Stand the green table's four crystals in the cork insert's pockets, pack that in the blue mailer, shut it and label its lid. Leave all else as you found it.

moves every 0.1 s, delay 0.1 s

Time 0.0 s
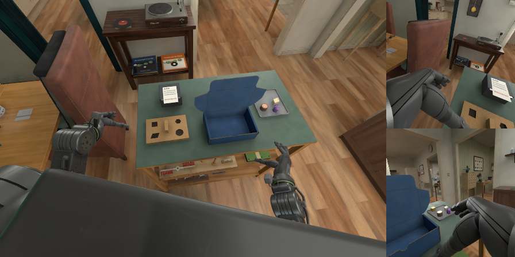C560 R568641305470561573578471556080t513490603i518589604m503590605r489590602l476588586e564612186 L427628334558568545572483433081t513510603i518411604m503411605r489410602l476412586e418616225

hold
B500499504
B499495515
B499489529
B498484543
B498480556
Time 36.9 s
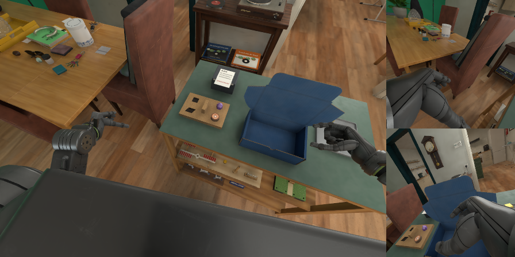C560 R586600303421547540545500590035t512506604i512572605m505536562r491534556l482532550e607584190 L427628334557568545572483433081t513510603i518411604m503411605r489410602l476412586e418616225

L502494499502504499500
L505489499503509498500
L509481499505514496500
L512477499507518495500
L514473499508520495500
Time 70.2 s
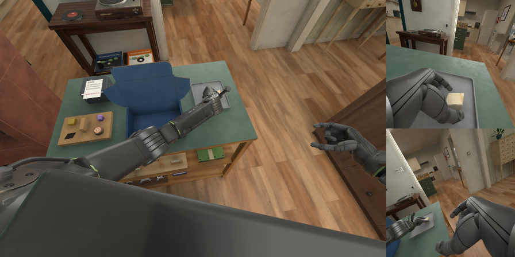C560 R586600302421547540545500589035t512506604i512572605m505536562r491534556l482532550e607584189 L528651387556568547565499424027t512488605i513433605m506464562r492466556l482467550e466606297

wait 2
Lt500497500i500503500
Lt500495500i500505500
Li500505500
Lt500495500i500505500
Lt500495500i500505500
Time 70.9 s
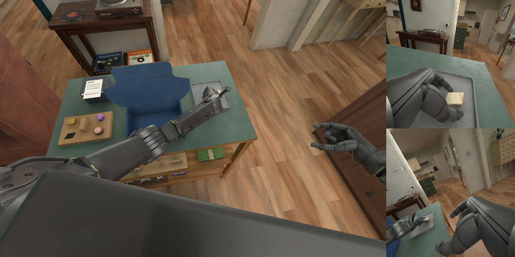C560 R586600302421547540545500589035t512506604i512572605m505536562r491534556l482532550e607584189 L528651387556568547565499424021t512484605i513438605m506464562r492466556l482467550e466606297

Lt500495500i500505500
Lt500495500i500505500
Lt500495500i500505500
Lt500496499i500504499
Lt501488497i501512497m500500498r500500498l500500498
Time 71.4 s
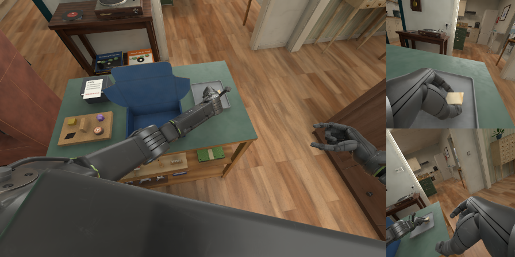C560 R586600302421547540545500589035t512506604i512572605m505536562r491534556l482532550e607584189 L528651387556568547565499424013t512479605i513443606m506464562r492466556l482467550e466606297

Lt502481493i503519493m500500497
Lt502479493i503520493r500500497l501500498
L499497499t502478493i504521492m500500497l501499498
L499486500m500500497r500500498e493497505
L498473499r500500498l500500498e487497508
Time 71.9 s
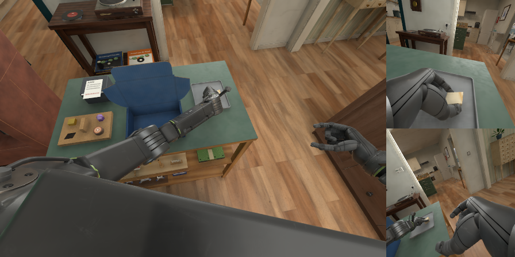C560 R586600302421547540545500589035t512506604i512572605m505536562r491534556l482532550e606584189 L528649387556568547565499424011t512478604i515445605m506463558r492466552l482466547e465606297

L497456496m500500497r500500498l500500498e480498508
L493445490500501500500
L485445476500503500500t504479493m500500497r500500498l500500498
L476453462500504500500
L469466450500505500500
